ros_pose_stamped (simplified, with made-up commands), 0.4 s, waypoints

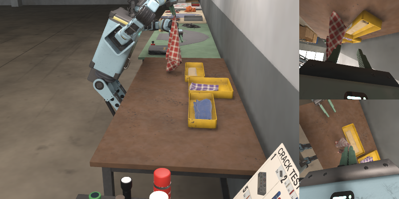R 427 -131 459, 34 35 -87, 94 -19 29, 2. L 454 143 209, 25 -83 -50, 96 28 2, 50. Base. Camera 527 -2400 701, -11 92 -37, 99 12 -1
right_pose: {position: {x: 0.4265, y: -0.1305, z: 0.4591}, orientation: {x: -0.731, y: -0.634, z: -0.251, w: 0.022}}
right_gripper: {position: 0.0019}
left_pose: {position: {x: 0.4540, y: 0.1434, z: 0.2087}, orientation: {x: 0.524, y: 0.690, z: -0.294, w: 0.404}}
left_gripper: {position: 0.0502}
base: {forward: 0.0000, left: 0.0000, turn_left: 0.000}

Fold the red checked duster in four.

right_pose: {position: {x: 0.4267, y: -0.1313, z: 0.4590}, orientation: {x: -0.731, y: -0.634, z: -0.251, w: 0.022}}
right_gripper: {position: 0.0000}
left_pose: {position: {x: 0.4540, y: 0.1427, z: 0.2087}, orientation: {x: 0.524, y: 0.690, z: -0.294, w: 0.403}}
base: {forward: -0.0108, left: -0.0491, turn_left: 0.000}
